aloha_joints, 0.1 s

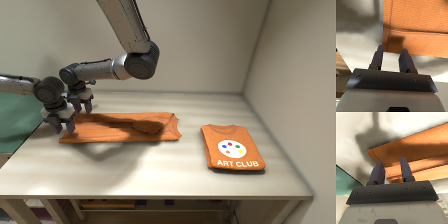R joints 29 9 -107 93 26 -77 -101, 162 42 839, 1 0 -100, 41 -91 0, 39. L joints -33 5 -50 101 -22 -76 82, 32 -6 839, -1 0 -100, 50 -87 0, 40. Torso joints 667. Base. Camera -249 -606 1308, 73 38 -57, 48 -88 3
[-0.577, 0.092, -0.868, 1.762, -0.381, -1.326, 1.427, 0.42, 0.511, 0.159, -1.872, 1.629, 0.447, -1.344, -1.768, 0.41, 0.667, 0.000, 0.000, 0.000]

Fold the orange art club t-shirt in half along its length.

[-0.582, 0.084, -0.860, 1.761, -0.387, -1.323, 1.444, 0.42, 0.520, 0.116, -1.891, 1.597, 0.463, -1.337, -1.821, 0.41, 0.667, 0.000, 0.000, 0.000]
